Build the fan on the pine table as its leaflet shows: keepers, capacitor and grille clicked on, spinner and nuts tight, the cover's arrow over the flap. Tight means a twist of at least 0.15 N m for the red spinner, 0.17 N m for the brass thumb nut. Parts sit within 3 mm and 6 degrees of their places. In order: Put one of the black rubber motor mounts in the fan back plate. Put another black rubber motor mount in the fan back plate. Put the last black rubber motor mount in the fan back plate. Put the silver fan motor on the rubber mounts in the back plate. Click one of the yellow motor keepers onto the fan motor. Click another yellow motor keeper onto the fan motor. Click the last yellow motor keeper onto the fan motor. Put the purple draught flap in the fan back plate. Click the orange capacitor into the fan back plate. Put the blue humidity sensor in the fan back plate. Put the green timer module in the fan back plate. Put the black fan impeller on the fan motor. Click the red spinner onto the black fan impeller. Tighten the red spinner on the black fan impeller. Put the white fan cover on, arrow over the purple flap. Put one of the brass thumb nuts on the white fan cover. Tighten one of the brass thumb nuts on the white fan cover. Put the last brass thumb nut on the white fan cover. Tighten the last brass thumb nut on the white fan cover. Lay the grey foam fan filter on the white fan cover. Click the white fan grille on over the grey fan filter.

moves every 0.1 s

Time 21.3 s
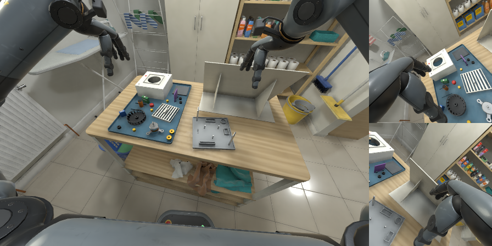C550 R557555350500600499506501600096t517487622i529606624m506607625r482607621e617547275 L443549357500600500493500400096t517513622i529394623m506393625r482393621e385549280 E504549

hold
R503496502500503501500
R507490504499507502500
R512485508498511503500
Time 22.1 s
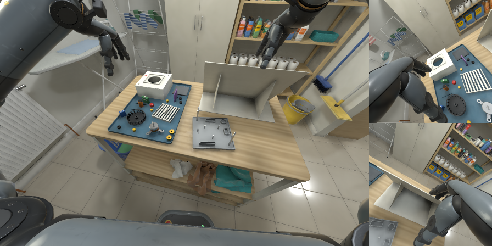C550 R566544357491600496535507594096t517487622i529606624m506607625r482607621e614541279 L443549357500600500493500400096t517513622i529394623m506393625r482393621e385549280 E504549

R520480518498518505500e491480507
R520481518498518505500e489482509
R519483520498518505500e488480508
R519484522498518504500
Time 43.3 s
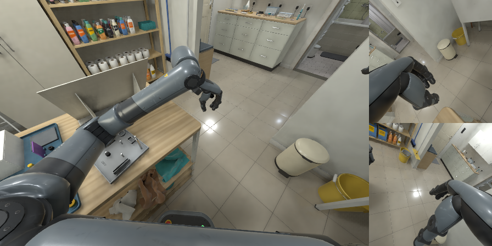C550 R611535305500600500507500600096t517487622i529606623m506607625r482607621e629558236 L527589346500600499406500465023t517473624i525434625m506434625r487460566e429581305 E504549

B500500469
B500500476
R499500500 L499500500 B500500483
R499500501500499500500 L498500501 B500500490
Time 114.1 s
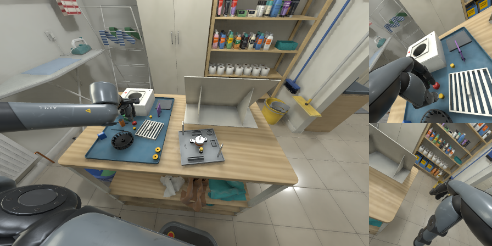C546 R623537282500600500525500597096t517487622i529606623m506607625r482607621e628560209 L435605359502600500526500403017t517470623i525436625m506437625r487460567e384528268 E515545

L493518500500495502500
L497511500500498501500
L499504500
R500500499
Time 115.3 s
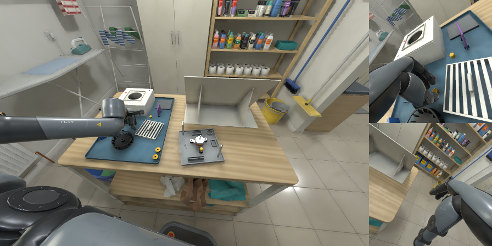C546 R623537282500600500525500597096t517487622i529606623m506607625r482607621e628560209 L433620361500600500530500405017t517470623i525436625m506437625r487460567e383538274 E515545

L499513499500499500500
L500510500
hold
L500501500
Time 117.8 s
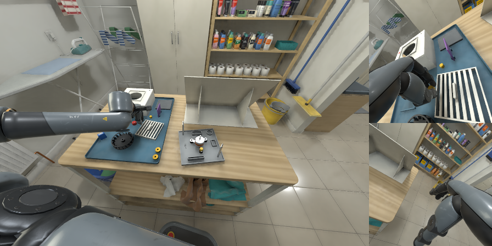C546 R623537282500600500525500597096t517487622i529606623m506607625r482607621e628560209 L446612362500600500519500402004t517463622i524442624m506443624r487459558e384540279 E515545

L547476496500512500500
L547477493499512500500
L547477491500512499500
L546479489500512499500
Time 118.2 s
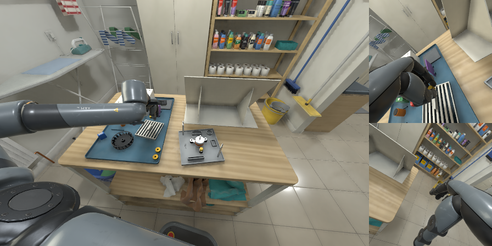C546 R623537282500600500525500597096t517487622i529606623m506607625r482607621e628560209 L467601359500600500501500400004t517463622i524442624m506443624r487458557e388545288 E515545

L546480487500512500500
L547482485500512500500e518509526
L547484483499512500500e522507527
L546489480500512500500e522510526
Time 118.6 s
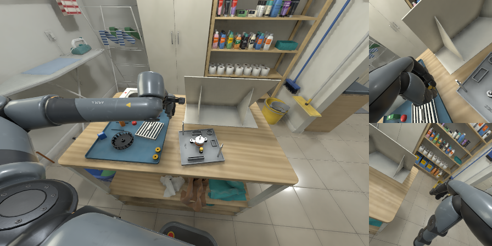C546 R623537282500600500525500597096t517487622i529606623m506607625r482607621e628560209 L488593353500600500483500402004t517463622i524442624m506443624r487458557e396549299 E515545

L547496477500513499500e524512525
L542508477500513499500
L534523478500511500500
L525535482500508500500
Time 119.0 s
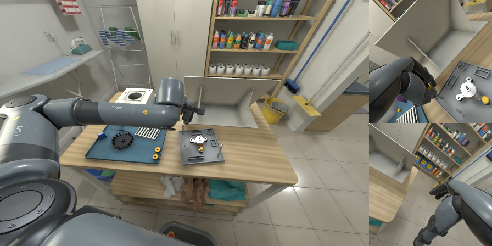C546 R623537282500600500525500597096t517487622i529606623m506607625r482607621e628560209 L506597343499600500465500406004t517463622i524442624m506443624r487458557e406556308 E515545

L515541488500505499500
L506538494t501479492m500513493r500499500
L501530498
L500518499500501500500
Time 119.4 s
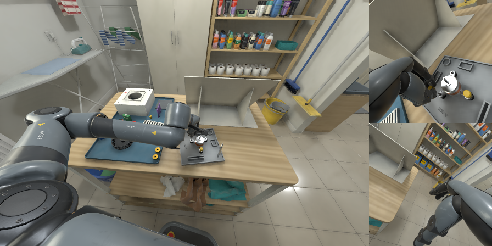C546 R623537282500600500525500597096t517487622i529606623m506607625r482607621e628560209 L510612339500600500461500408004t517463623i524443624m506443624r486457557e408565309 E515545

L500507499
L500501500
L500500500
hold
L501503500
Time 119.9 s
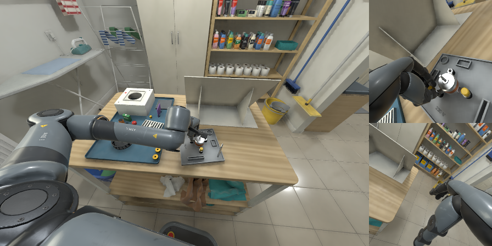C546 R623537282500600500525500597096t517487622i529606623m506607625r482607621e628560209 L510614339500600500460500408004t516463623i524443624m506443624r486457557e408566309 E515545

L501507499499500502500e504500503
L501509499e504499503
L501508500e503502501
L500506499
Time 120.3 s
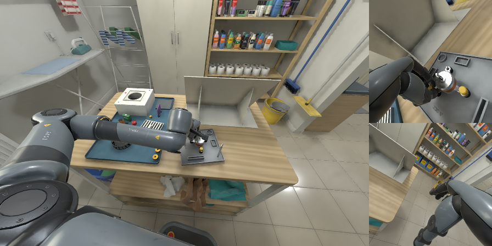C546 R623537282500600500525500597096t517487622i529606623m506607625r482607621e628560209 L511618339498600499460499408004t516463623i524443624m506443624r486457557e409567309 E515545

hold
L500502500
hold
hold
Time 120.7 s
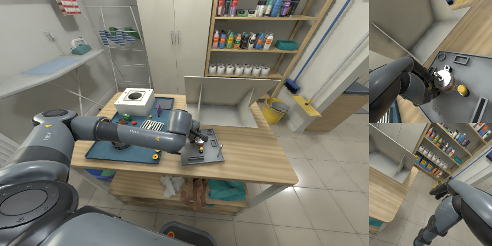C546 R623537282500600500525500597096t517487622i529606623m506607625r482607621e628560209 L511619339498600499460498408004t516464623i524443624m506443624r486457557e409567309 E515545

L500503500
L500506500
L501507500
L500507500
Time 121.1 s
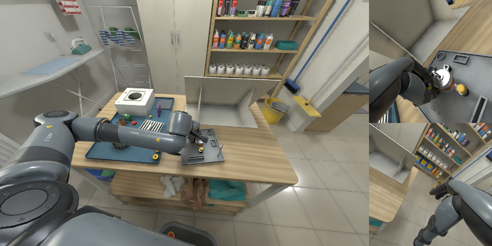C546 R623537282500600500525500597096t517487622i529606623m506607625r482607621e628560209 L511620339498600500460499409004t516464623i524444624m506443624r486457557e410568309 E515545

L500507500t503477490i499509496m500511494
hold
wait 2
L500503500
L501500500
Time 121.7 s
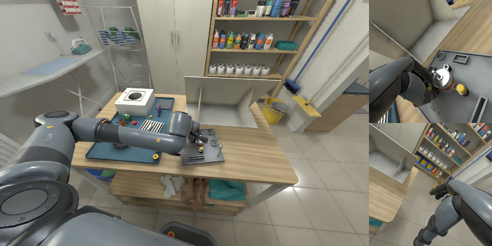C546 R623537282500600500525500597096t517487622i529606623m506607625r482607621e628560210 L511620339498600500460499409004t516464623i524445623m506443623r486457557e410569309 E515545

L501499500
L501497500
hold
hold
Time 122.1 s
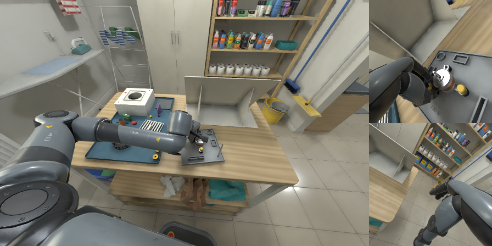C546 R623537282500600500525500597096t517487622i529606623m506607625r482607621e628560209 L511619339498600499460499408004t516464623i524444623m506443624r486457557e410568309 E515545

hold
hold
L501500501
L500501501
hold
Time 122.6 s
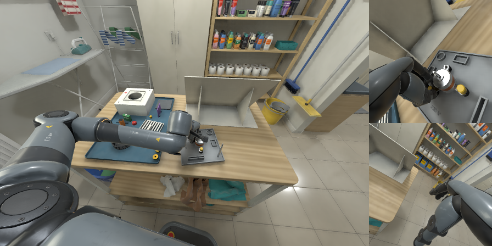C546 R623537282500600500525500597096t517487622i529606623m506607625r482607621e628560209 L511620339498600499460499409004t516464623i524444623m506443624r486457557e410568309 E515545

L499501500
hold
L500501500
L501501499
hold
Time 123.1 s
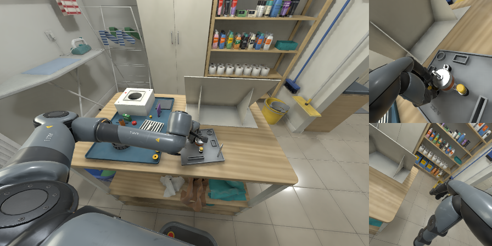C546 R623537282500600500525500597096t517487622i529606623m506607625r482607621e628560209 L511620339498600500460499408004t516463623i524444624m506443624r486457557e409568309 E515545

L501501500
L501501501
hold
L500502501
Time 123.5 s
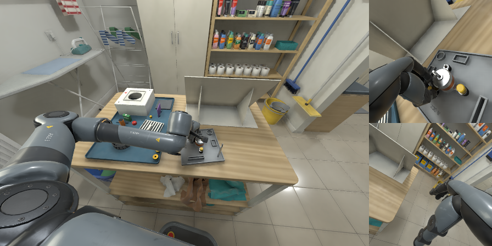C546 R623537282500600500525500597096t517487622i529606623m506607625r482607621e628560209 L511620339498600499460499409004t516464623i524444623m506443623r486457557e410568309 E515545

L501501501
L501502500
L501503500
L501505500
L501507500
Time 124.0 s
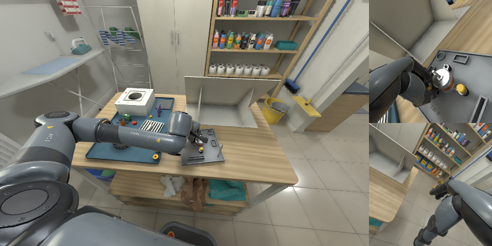C546 R623537282500600500525500597096t517487622i529606623m506607625r482607621e628560210 L511620339498600500460499408004t516464623i524444623m506443623r486457557e410569309 E515545

L501509500
Lt504477491m500511496
hold
hold
L500505500
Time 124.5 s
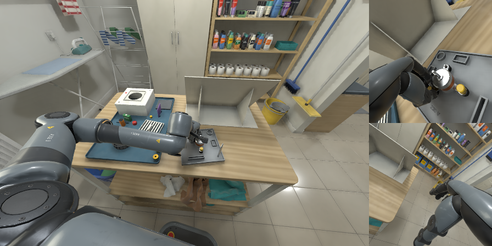C546 R623537282500600500525500597096t517487622i529606623m506607625r482607621e628560210 L511620339498600501460500409004t517465623i524445623m506444623r486457557e410569310 E515545

L500501500
R501500501 L501499500
L501498500
hold
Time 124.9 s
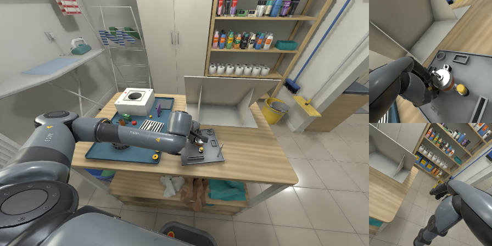C546 R623537282500600500525500597096t517487622i529606623m506607625r482607621e628560209 L511620339498600499460499408004t517464623i524445623m506443624r486457557e410569309 E515545

R500500500 L500498500
hold
hold
L500500501
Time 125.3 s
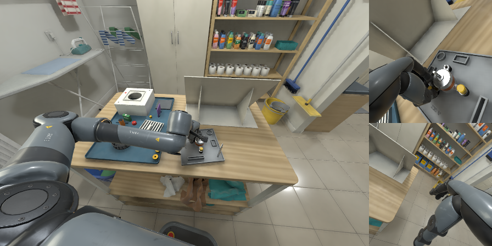C546 R623537282500600500525500597096t517487622i529606623m506607625r482607621e628560209 L510619339498600499460499408004t517463623i524444624m506443624r486457557e409568309 E515545

L500501501
hold
L500501500
hold
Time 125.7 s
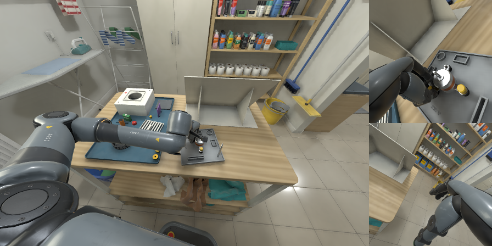C546 R623537282500600500525500597096t517487622i529606623m506607625r482607621e628560209 L510620339498600499460499409004t517464623i524444624m506443624r486457557e409569309 E515545

L500501499
hold
L501501500
hold
